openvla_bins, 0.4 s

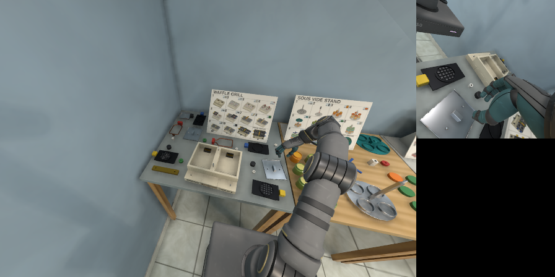R 379 83 694, 0 70 71, -100 -4 4, 29, tips 13 19 105, 20 60 105, 5 61 105. Base. Camera 695, 0 -70 -71

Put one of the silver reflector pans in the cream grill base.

127 160 162 128 128 128 94 128 128 128 128 128 128 128 128 128 128 128 128
